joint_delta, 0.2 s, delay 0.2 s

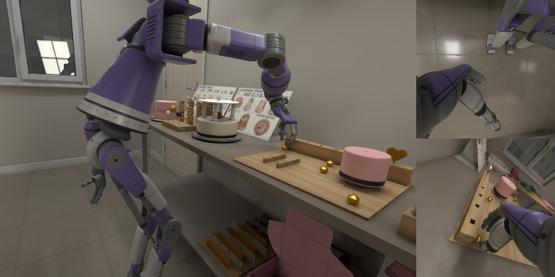R joints 109 33 -118 75 74 -91 147, 534 -304 862, -1 0 -100, -17 -98 0, 30, tips 15 24 124, 24 69 126, 6 70 125, -10 40 66. L joints -20 18 -2 51 65 -43 -14, -192 225 534, -69 -60 -40, -40 -14 91, 96, tips 15 12 123, 21 -106 124, 4 -106 125, -13 -107 122. Torso joints 460. Base. Camera -303 -889 1079, 56 79 -24, 82 -57 6

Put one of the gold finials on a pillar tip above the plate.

R493499500496496506502499t500500500i500500500r500500500
